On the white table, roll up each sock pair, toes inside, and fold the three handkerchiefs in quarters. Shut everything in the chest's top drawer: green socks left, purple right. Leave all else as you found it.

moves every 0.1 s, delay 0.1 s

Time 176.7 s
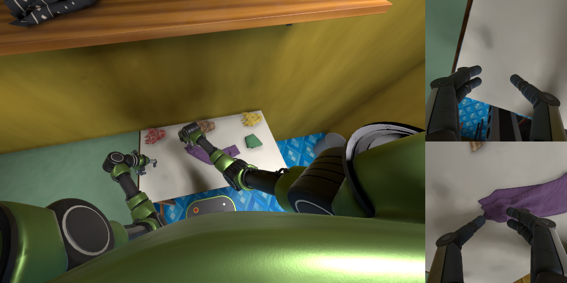C562 R460717361505600497585494448036t500473645i512526647m488526646e528643289 L405706314500600500585500553050t500534645i512467646m488467646e446652238 E489563

hold
hold
R500505500t500498500i500503500m500502500
R499511500499500499500t500497500m500503500
R497516501499499498500
R497517501499499498500
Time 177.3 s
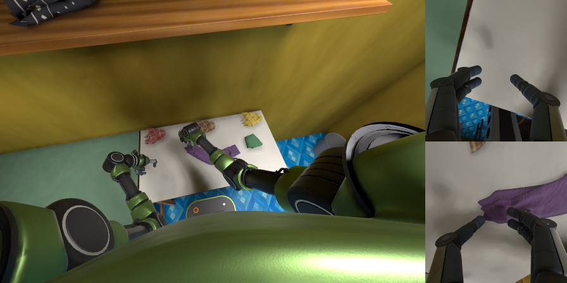C562 R460719361505600497585494448040t500471645i512528647m488528646e527642291 L405706314500600500585500553050t500534645i512467646m488467646e446652238 E489563

R497517501499499498500
R497516501499499498500
R498511500
hold
hold
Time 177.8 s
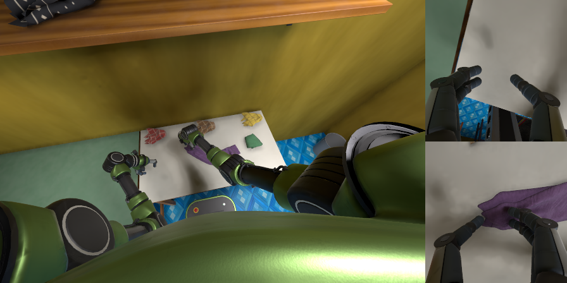C562 R459726362508600495586490450042t500470645i512529647m488529646e523640294 L405706314500600500585500553050t500534645i512467646m488467646e446652238 E489563

R501500499
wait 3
R501500499
R501501499
R501502499
R501502499
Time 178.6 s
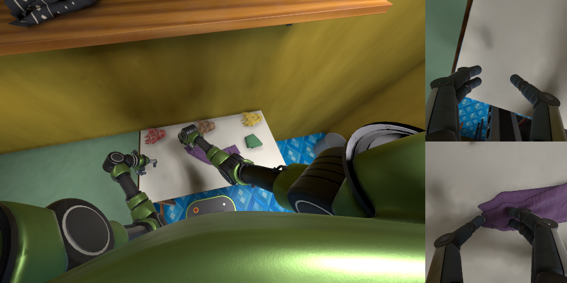C562 R459726362508600495586490450042t500470645i512529647m488529646e523640294 L405706314500600500585500553050t500534645i512467646m488467646e446652238 E489563

R501502499
R501502500
R501502500500500500500
R501502500
R501502499
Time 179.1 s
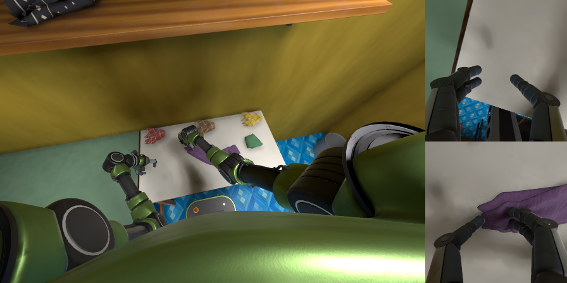C562 R459728362508600495586490450042t500470645i512529647m488529646e523639295 L405706314500600500585500553050t500534645i512467646m488467646e446652238 E489563

R501502499
R501502499
R501503499
R501503499
R501499499t500499501
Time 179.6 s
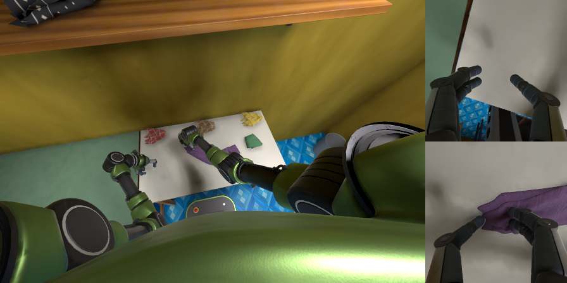C562 R458728362508600495586491450041t500471645i512529647m488529646e522639296 L405706314500600500585500553050t500534645i512467646m488467646e446652238 E489563

hold
Rm500499500
hold
hold
Rt500498501
R501500499
R501501499
hold
Rt500498500
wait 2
Rt500505500i500495500m500495500
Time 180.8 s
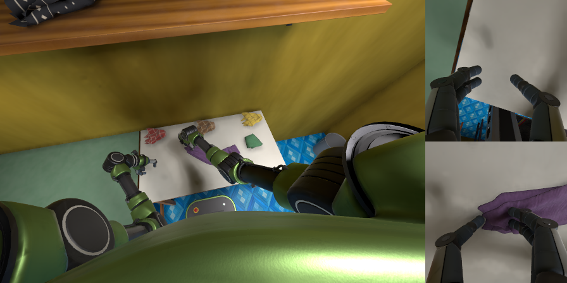C562 R458728362508600495586491450041t500471646i512529647m488529646e523639295 L405706314500600500585500553050t500534645i512467646m488467646e446652238 E489563

R503501498
R504501497t500505500i500495500
R505502496t500506500i500495500m500495500
R506502496i500495500
R506502496t500506500i500495500m500495500
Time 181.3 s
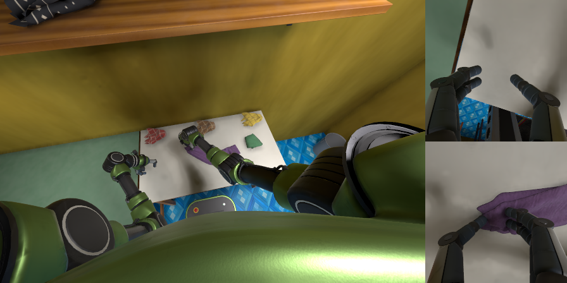C562 R459728361508600495586491450029t500476646i512522647m488523647e523640295 L405706314500600500585500553050t500534645i512467646m488467646e446652238 E489563

R506502496t500506500i500495500m500495500
R506502496t500506500i500495500m500495500
Rt500506500i500495500m500495500
R506502497t500506500i500495500m500495500
R506502497t500506500i500495500m500495500
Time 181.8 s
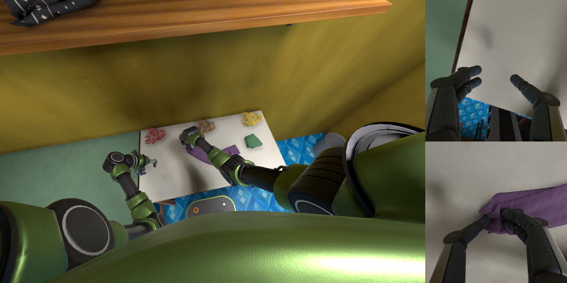C562 R460728361508600495586491450016t500483646i512516647m488517647e525641293 L405706314500600500585500553050t500534645i512467646m488467646e446652238 E489563

R506502496t500506500i500494500m500495500
R505502496t500506500i500494500m500495500
R505502496t500507499i500494500m500495500
R505502497t500507499i500494499m500495500
R505502497t500507499i500494499m500495500
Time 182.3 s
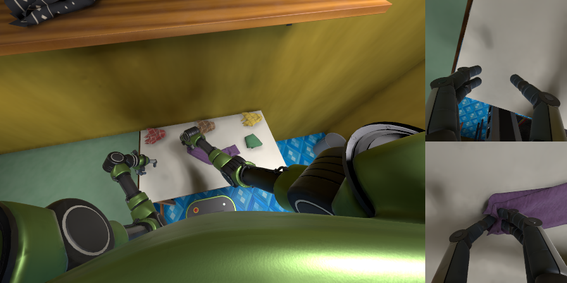C562 R462728360508600495586490450002t500491646i512509647m488510647e526642292 L405706314500600500585500553050t500534645i512467646m488467646e445652238 E489563

R505502497t500502500i500494500m500494500
Rt500501499i500494500m500494500
Ri500493499m500494499
Ri500493499m500493499
Rt500510496i500494497m500495497
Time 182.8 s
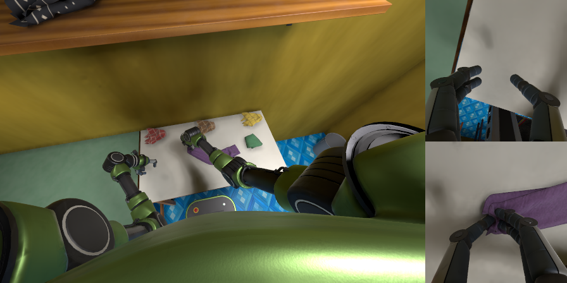C562 R463728360508600495586490450000t500488647i512505648m488506648e526642292 L405706314500600500585500553050t500534645i512467646m488467646e445652239 E489563

Rt500519491i500488493m500488494
Rt500527485i500481489m500482490
Rt500527485i500480489m500481490
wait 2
R503496498503500506500
R505493497506500511500
R507489496509500515500
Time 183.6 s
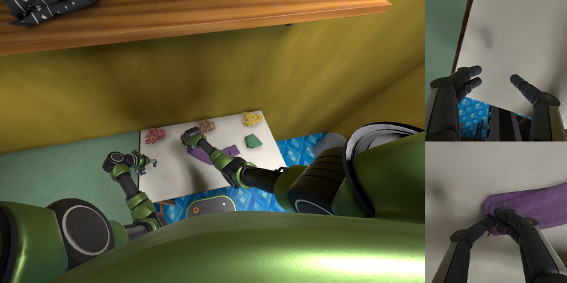C562 R463728359504600497586495450000t500491645i512505647m488505646e529644289 L405707314501600500585500553050t500534645i512467646m488467646e446652238 E489563

R507486496510500517500
R507485495511500518500
R506486496510500517500
R505490497508500513500
hold
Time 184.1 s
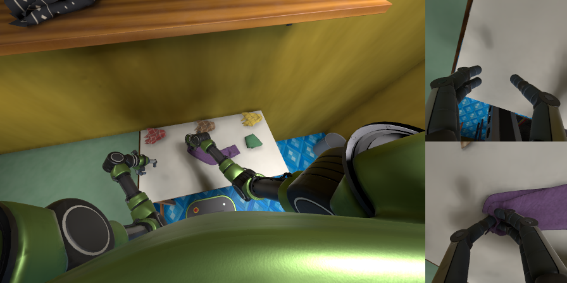C562 R464723358483598509585519451000t500492646i512505647m488505646e540649277 L405706314500600500585500553050t500534645i512467646m488467646e445652238 E489563

hold
hold
hold
hold
R502497498501500502500
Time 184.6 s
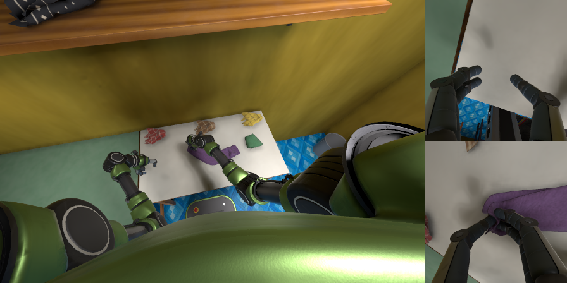C562 R465722358479597512584524451000t500492646i512505647m488505646e542650276 L405706314500600500585500553050t500534645i512467646m488467646e446652238 E489563

R503496497503500505500
R506494495506500510500
R509493493508500514500
R512493491510500517500
R515494489511500519500
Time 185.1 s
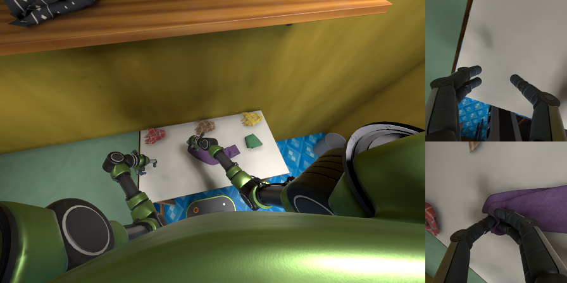C562 R467720356466592519580539454000t500491646i512505647m488505646e547651270 L405706314500600500585500553050t500534645i512467646m488467646e446652238 E489563

R517498488512501519500
R519500488512501520500
R520503489512501519500
R521504489511501519500
R521505489511501518500
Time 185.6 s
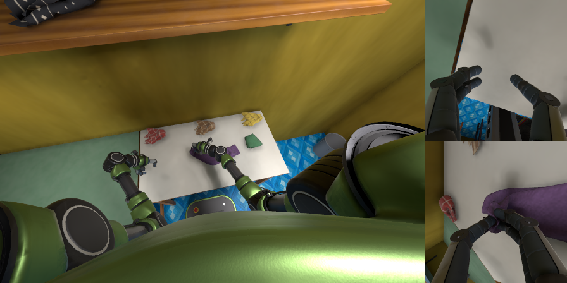C562 R473720352444577532566564462000t500491646i512505647m488505646e554652260 L405706314500600500585500553050t500534645i512467646m488467646e445652239 E489563

R521505490510501516500
R520507490509501513500
R518508491507501510500
R514508492505501508500
R511506494503500506500
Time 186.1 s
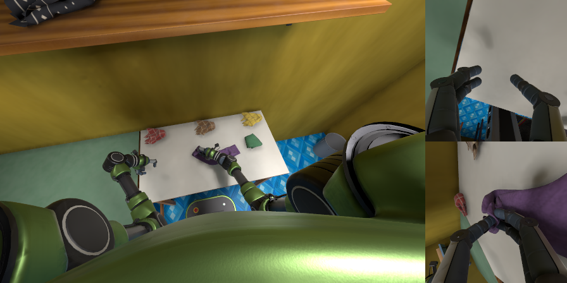C562 R481723348431561540552580469000t500491646i512505647m488505646e555652257 L405706314500600500585500553050t500534645i512467646m488467646e445652239 E489563

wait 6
R500500499
hold
hold
R500500499
hold
hold
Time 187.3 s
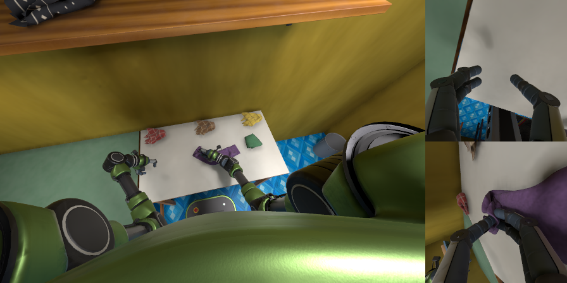C562 R481724348430559541551581470000t500491646i512505647m488505646e555652257 L405706314500600500585500553050t500534645i512467646m488467646e445652239 E489563

R503500497
R506500496501500500500
R506500495
R504499497
hold
hold
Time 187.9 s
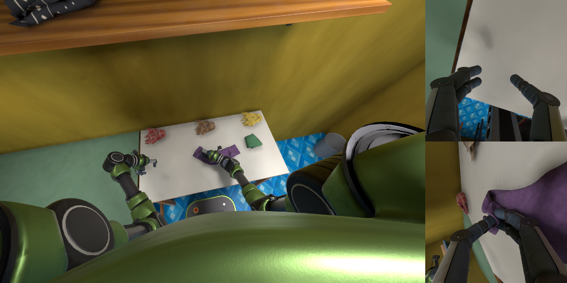C562 R483724347430559541551581471000t500491646i512505647m488505646e555651256 L405706314500600500585500553050t500534645i512467646m488467646e445652239 E489563

hold
R502498499500500499500t500522488i500484492m500486493
R504496498499500498500t500507495i500498497m500499498
R505493497496500494500t500489499i500514499m500515500
R505490496494500490500t500483500i500519500m500520501
R503488497492500487500t500480501i500520501m500521501
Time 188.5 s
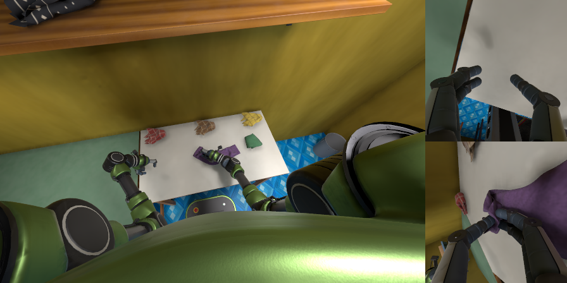C562 R484722346434565538556576467022t500480645i512518646m488519646e556651253 L405706314500600500585500553050t500534645i512467646m488467646e445652239 E489563

R502487498491500484500t500489501i500511501m500511501
R501487500490500483500t500497500i500504500m500503500
R500487501490500482500
R498487502489500482500t500501500
R496487503489501482500
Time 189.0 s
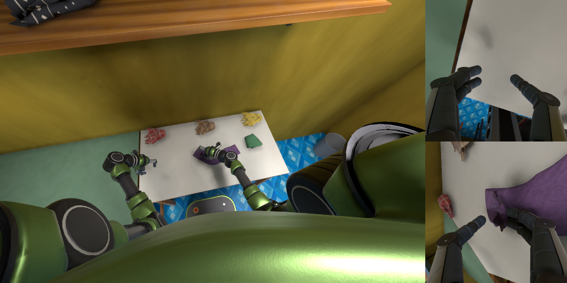C562 R484718346450582528571557460035t500474645i512525646m488525647e558651250 L405706314500600500585500553050t500534645i512467646m488467646e445652239 E489563

R494488504490501482500
R493490504490501482500
R493492505490500482500
R492494505489501482500
R491496506489501481500
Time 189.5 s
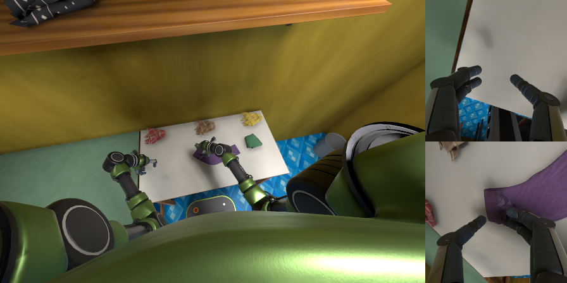C562 R482715347472595516582532453034t500474645i512525646m488525647e555652257 L405706314500600500585500553050t500534645i512467646m488467646e445652239 E489563

R490497506489501481500
R489499508489501481500
R487500508489500482500
R485500509490500483500
R485501509491500484500
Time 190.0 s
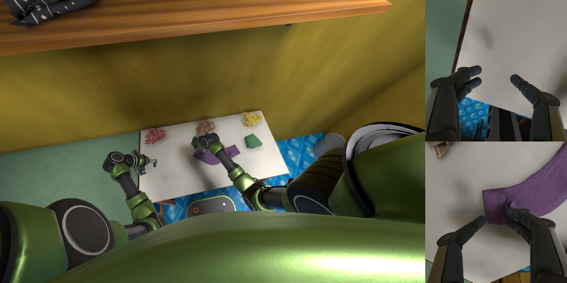C562 R478715350497600501586503450034t500474645i512525646m488525647e546651271 L405706314500600500585500553050t500534645i512467646m488467646e445652238 E489563

R487501507492500487500
R490501505494500490500
hold
R498499501499500497500
hold
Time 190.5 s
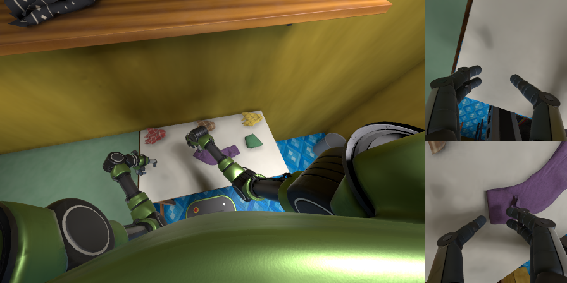C562 R474716352511599494586488450034t500474645i512525646m488525647e538648280 L405707314500600500585500553050t500534645i512467646m488467646e446652238 E489563

hold
hold
R500504499
R499509499t500504499i500497499m500497499
R499514498t500502500i500498500m500498500
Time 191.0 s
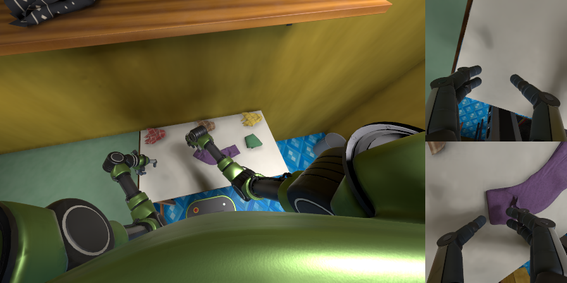C562 R474717352511599494586487450033t500475645i512525646m488525646e537648280 L405706314500600500585500553050t500534645i512467646m488467646e446652238 E489563

R499516499500500501500t500504499i500497499m500496499
R499518499t500500501i500500501m500499501
R499518499t500503500i500498500m500498500
R500517500t500499501i500500501m500501501
R500515500m500501500
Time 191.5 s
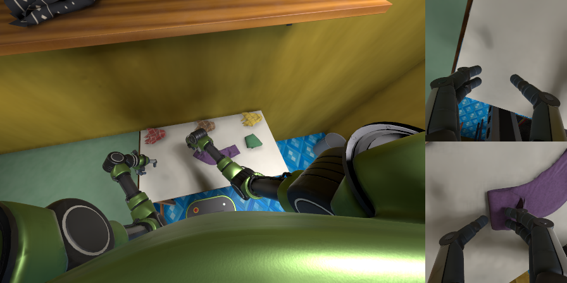C562 R473724352510599494586488450027t500478645i512522646m488522647e536648281 L405706314500600500585500553050t500534645i512467646m488467646e446652238 E489563

R500510500m500501500
Rt500499500
hold
R501500499
hold
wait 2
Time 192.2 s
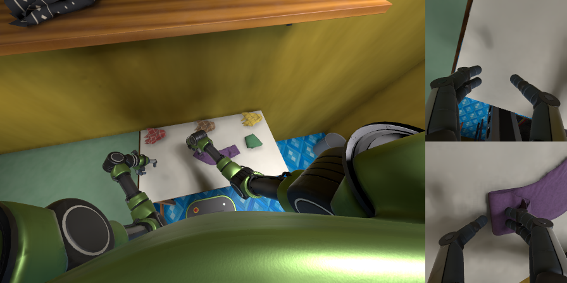C562 R473726352510599494586488450030t500476646i512523647m488523647e536647282 L405706314500600500585500553050t500534645i512467646m488467646e446652238 E489563

hold
R500500499
R500501499
R500502500
R501503500
R501503500
R501503499
R501503499
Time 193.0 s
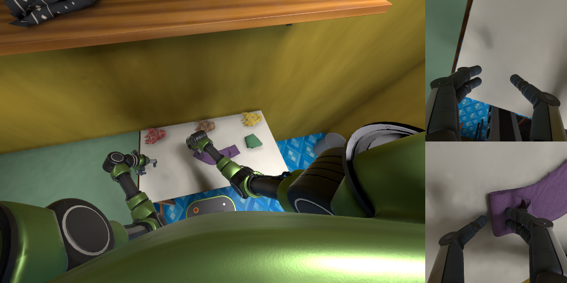C562 R473727352510599494586488450030t500476646i512523647m488523647e535647283 L405706314500600500585500553050t500534645i512467646m488467646e446652238 E489563

R501503499
R501499499i500500499
hold
hold
hold
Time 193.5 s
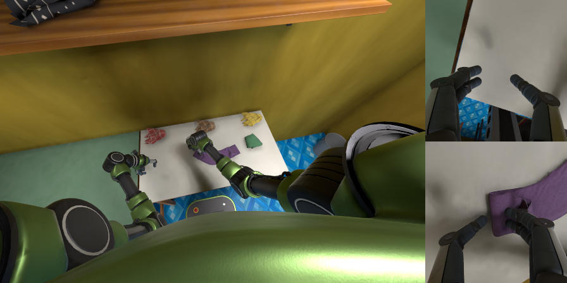C562 R473727352511599494586488450030t500476646i512523646m488523646e535647282 L405706314500600500585500553050t500534645i512467646m488467646e446652238 E489563

hold
Ri500500501
Rt500504500i500498501m500497500
R501500499499500499500t500505500i500496501m500495500
R502500498t500505500i500495500
R503500498499500498500t500505500i500494500m500495500
R504500497499500497500t500505500i500494500m500495500
R504500497498500496500t500505500i500494500m500495500
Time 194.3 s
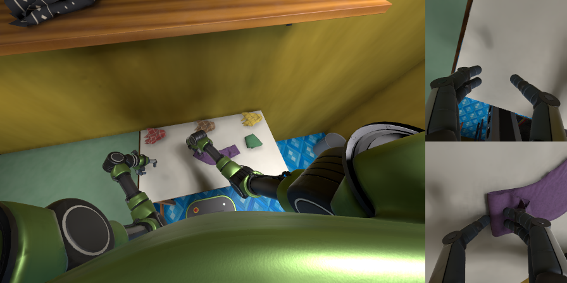C562 R473727352512599493586486450019t500483646i512519647m488519647e535647283 L405706314500600500585500553050t500534645i512467646m488467646e445652238 E489563

R504500497t500505500i500494500m500495500
R504499497502500503500t500505500i500494500m500495500
R506498496506500511500t500506500i500493500m500495500
R507497495510500518500t500506500i500493499m500494500
R508497495512500522500t500506500i500492499m500494500
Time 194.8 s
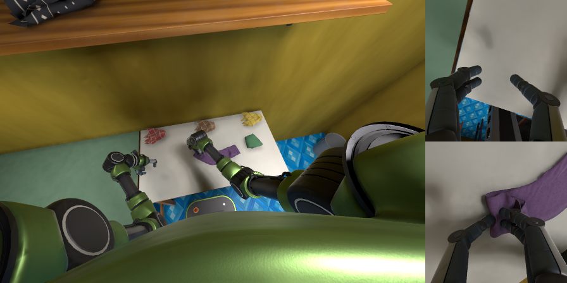C562 R475727351509599495586489450006t500489646i512513648m488513647e539649278 L405707314501600500585500553050t500534645i512467646m488467646e446652238 E489563

R507498495513500523500t500507499i500492498m500493499
R506499496514501523500t500503499i500492499m500493499
R505499497513501521500i500497499m500492499
R504499498512501519500
R503500499508501513500m500492498
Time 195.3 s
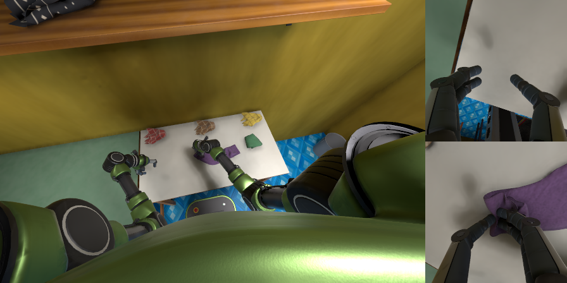C562 R476726350479597511584524451002t500490647i512509648m488508648e550651266 L405706314500600500585500553050t500534645i512467646m488467646e445652239 E489563

R502500500505501508500t500509496i500493497m500494497
Rt500518491i500486494m500488494
Rt500525486i500480491m500482490
Rt500527484i500479489m500480489
hold
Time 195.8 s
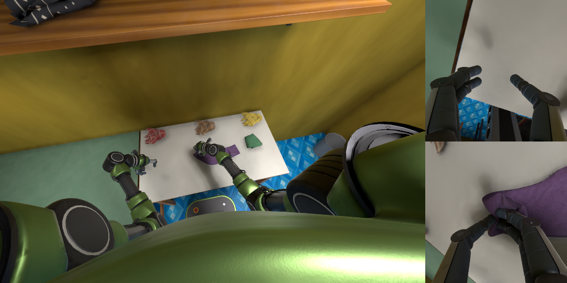C562 R477726350471594517581534452000t500492646i512506647m488505647e552652263 L405706314500600500585500553050t500534645i512467646m488467646e445652239 E489563

Ri500480490
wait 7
R501497499501499502500
R503494498502499503500
R506491497504499506500
R509488496506499509500
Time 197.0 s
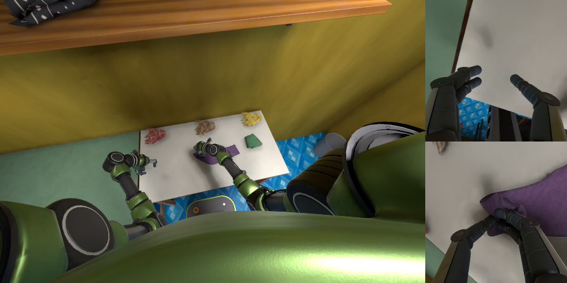C562 R477725350469593518581536453000t500492646i512506647m488505647e553652262 L405706314500600500585500553050t500534645i512467646m488467646e445652238 E489563

R512487494507498512500
R514487493508497514500
R516488492508497515500
R517489491509497515500
R518491491509497515500
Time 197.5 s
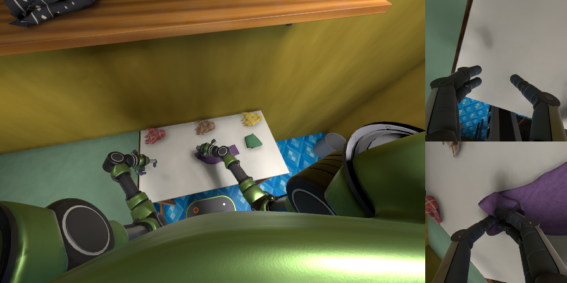C562 R482720347451583525574555461000t500492646i512506646m488505647e557651254 L405706314500600500585500553050t500534645i512467646m488467646e445652239 E489563

R518494491509496515500
R519498491508495515500
R519502492507495514500
R519506492506495513500
R519508492506494512500
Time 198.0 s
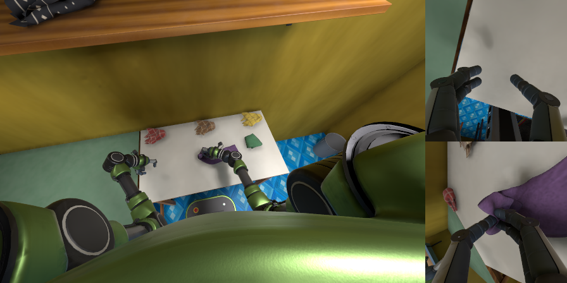C562 R488719345435570530564571471000t500492646i512506646m488505647e556651250 L405706314500600500585500553050t500534645i512467646m488467646e445652239 E489563

R517510493505494510500
R516510494504494509500
R512509495502495506500
R509507496501496504500
R505504497501497502500
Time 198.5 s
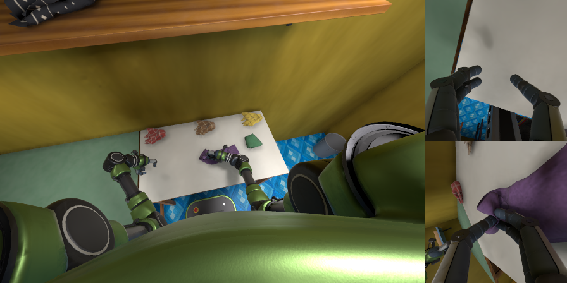C562 R494723342424559528556581480000t500492646i512506646m488505647e554651255 L405706314500600500585500553050t500534645i512467646m488467646e445652239 E489563

hold
hold
hold
hold
hold
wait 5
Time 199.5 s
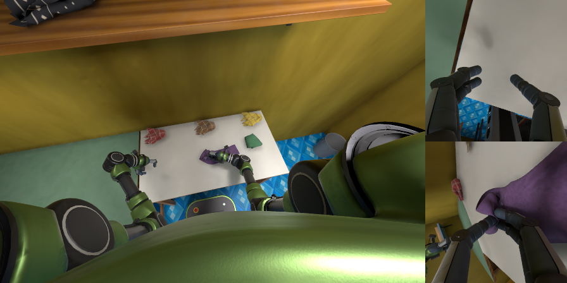C562 R495723342424559527555581481000t500492646i512506646m488505647e554651256 L405706314500600500585500553050t500534645i512467646m488467646e445652239 E489563

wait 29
R502500499
R504501498499499500500
R506501497
R506501497
R505501498500499500500
hold
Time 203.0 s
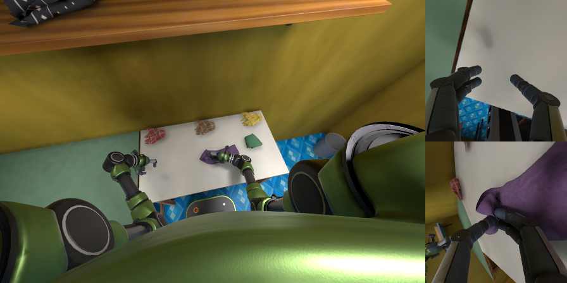C562 R497724341423559526556581481000t500492646i512506646m488505647e554651256 L405706314500600500585500553050t500534645i512467646m488467646e445652239 E489563

hold
hold
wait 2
R502498498498500495500t500522488i500484492m500484492
R503497498496500489500t500507495i500498497m500498497
R504497497494500483500t500489499i500513500m500513500
